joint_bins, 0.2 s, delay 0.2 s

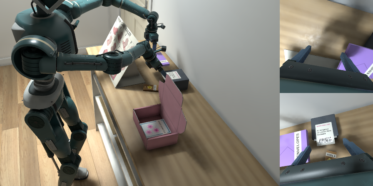R joints 82 -12 -100 54 -123 56 -121, 595 159 125, 55 21 -81, 35 -94 0, 106. L joints 99 53 -120 70 -77 71 -145, 531 419 121, -1 1 -100, 37 -93 -1, 98. Torso joints 487. Base. Camera 464 -1152 989, 1 79 -62, 100 2 4

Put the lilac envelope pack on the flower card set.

128 129 128 129 128 128 128 248 129 128 128 129 127 129 128 230 128 128 128 128
